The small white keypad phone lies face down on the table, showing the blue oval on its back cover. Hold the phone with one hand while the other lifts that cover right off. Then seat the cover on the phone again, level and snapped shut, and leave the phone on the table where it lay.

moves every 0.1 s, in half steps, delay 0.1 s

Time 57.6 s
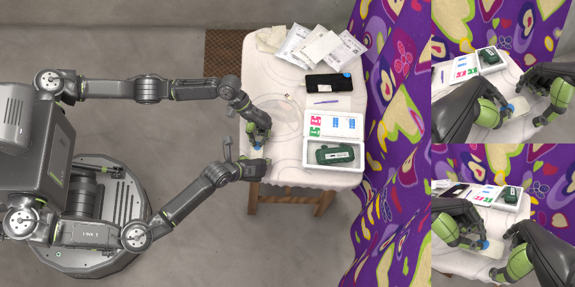C568 R519904397507584554599500487045t515506624i515587625m506544574r490541566l479539560e430871326 L522902410496587452401503515000t519463623i517444624m507456568r490458560l478460555e430885452

Lt496502500i499497500m500500501r500500501
Li499497501m500500502r500501501l501500501
L497510499r500501502
Lm500500502l500501502
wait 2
R498486492 L495498498503500505500t496503501i499496501m500500501r500500501
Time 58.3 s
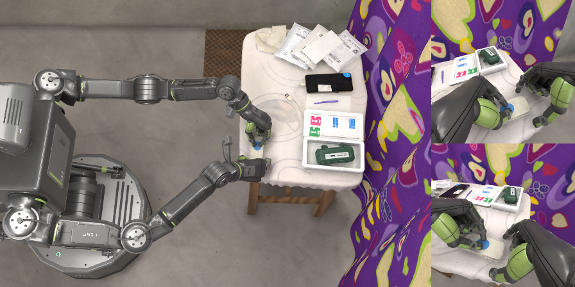C568 R519904396507584554599500487045t515506624i515587625m506544574r490541566l479539560e430871326 L522902410496587452401504515000t519463623i516444624m507456571r490459563l478461557e429885452

R496474481 L492490498507498508500t496511502i499489502m500500502r500500502l501500501
R492460470 L492490498t498521502i499479501l501500502
R486450459 Lt499524500i499476500m500500502r500500502
R477436451 Lt500518500r500500502l500500502
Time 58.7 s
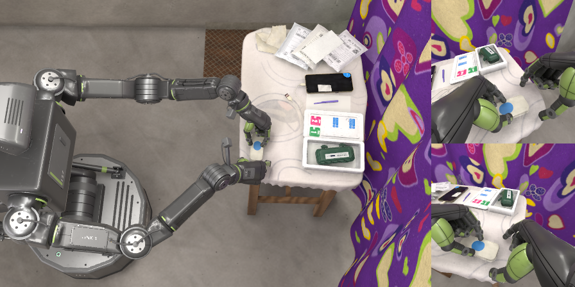C568 R518896390508584554599500487045t515506624i515587625m506544574r490541566l479539560e430868319 L521900410493589454401500514026t515481625i515425626m507456573r490459565l479461559e430884452

R470428446 Lm500500502
R463422447500502500500 Lt500504500i500497500
R459422452
R464438465
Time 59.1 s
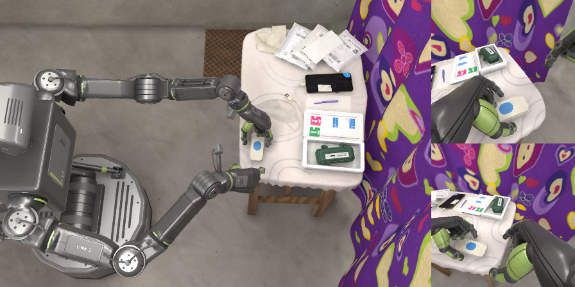C568 R510880379509584554599499485045t515506624i515587625m506544574r490541566l479539560e427862305 L521900410493589454401500514040t515491625i515416625m507456574r490459566l479461560e430884452

R476460477 L499498498
R487480489 L500500500
R495492496 L498500501
L497502499
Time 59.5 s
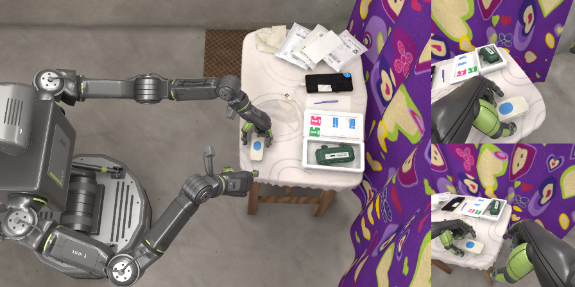C568 R507875376508584554599500485045t515506624i515587625m506544574r490541566l479539560e426860302 L521901410493589454401500514040t515491624i515416625m507456574r490459566l479461560e430883452

L497502499
L497502499
L498504501
L498510501
